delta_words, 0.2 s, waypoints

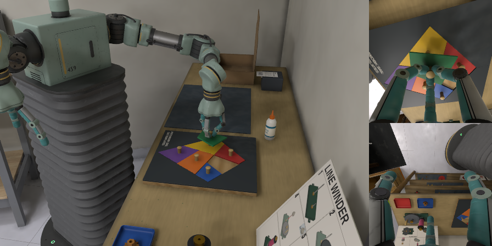R -429 425 703, 0 100 0, 64 0 77, 142, tips 0 -82 147, 71 41 147, -71 41 147. L 92 636 1074, 0 100 0, 99 0 12, 7, tips 0 11 144, 9 -6 144, -10 -6 144. Base. Camera 722, 0 48 88, 100 1 0

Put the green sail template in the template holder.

R right 0 tipaway 0 L right 22 down 4 near 66 cw 4 open 26t500472479i466521467m533520469 B500500500
